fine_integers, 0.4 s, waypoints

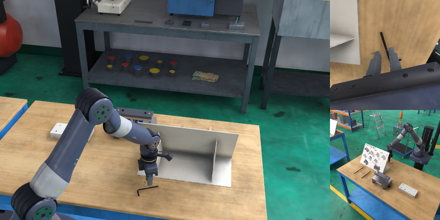R 426 -305 868, 0 0 -100, -92 -40 0, 20. Base. Camera -649 -499 1969, 82 10 -56, 14 -99 2
42590,-30486,86798,-26218,17261,68,1983,0,0,0

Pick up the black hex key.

42563,-30707,82998,-26145,17375,75,1983,3,4,0
